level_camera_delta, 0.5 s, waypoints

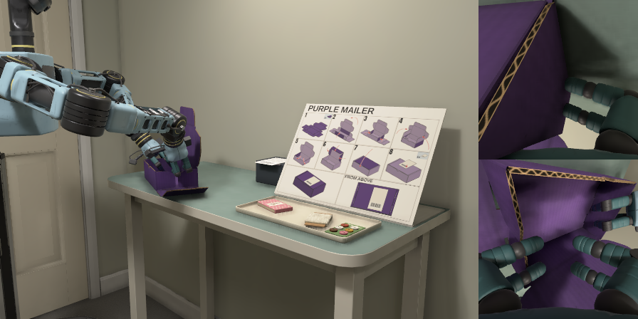R -202 261 1360, -4 72 69, -45 -63 63, 30, tips 18 -23 109, 19 23 109, -19 23 109, -19 -23 109. L -249 311 1509, 63 77 -9, -18 26 95, 12, tips 18 13 108, 19 -15 107, -19 -12 108, -19 13 107. Base. Camera 1126, 0 17 98, 100 0 0

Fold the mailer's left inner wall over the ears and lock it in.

R500505501501500501501t500498500i500500500m500500501r500494503 L502510502502500495501t500499499i500500500m500500499r500499501 B500500500
